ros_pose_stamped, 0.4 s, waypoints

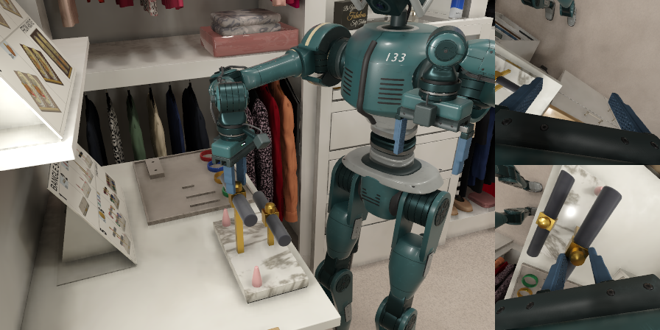R 516 -68 222, 0 0 -100, 94 34 0, 36. L 308 267 338, 0 0 -100, 0 100 0, 110. Base. Camera 1034 617 710, -56 -69 -46, -77 64 -4
right_pose: {position: {x: 0.5160, y: -0.0681, z: 0.2223}, orientation: {x: 0.573, y: 0.819, z: -0.001, w: 0.000}}
right_gripper: {position: 0.0360}
left_pose: {position: {x: 0.3082, y: 0.2667, z: 0.3381}, orientation: {x: -0.001, y: 1.000, z: 0.000, w: 0.000}}
left_gripper: {position: 0.1100}
base: {forward: 0.0000, left: 0.0000, turn_left: 0.000}

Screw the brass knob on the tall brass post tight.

right_pose: {position: {x: 0.5163, y: -0.0680, z: 0.2229}, orientation: {x: 0.163, y: 0.987, z: 0.000, w: -0.001}}
left_pose: {position: {x: 0.3082, y: 0.2666, z: 0.3380}, orientation: {x: -0.001, y: 1.000, z: 0.000, w: 0.000}}
base: {forward: -0.0004, left: -0.0002, turn_left: 0.000}
